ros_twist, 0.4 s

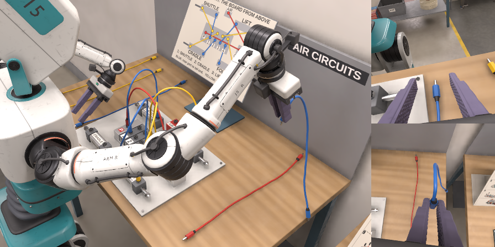R 572 -466 411, 43 -2 -90, -5 -100 0, 14. L 279 307 47, -78 1 -63, 2 100 -1, 62. Base. Camera -70 -924 1000, 45 62 -64, 81 -59 0

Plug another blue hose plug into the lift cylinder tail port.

right_twist: {linear: {x: 0.033, y: 0.160, z: -0.133}, angular: {x: 0.08, y: -0.08, z: 0.61}}
right_gripper: {position: 0.000}
left_twist: {linear: {x: 0.000, y: 0.000, z: 0.000}, angular: {x: 0.00, y: 0.00, z: 0.00}}
left_gripper: {position: 0.062}
cmd_vel: {linear: {x: 0.000, y: 0.000}, angular: {z: 0.000}}
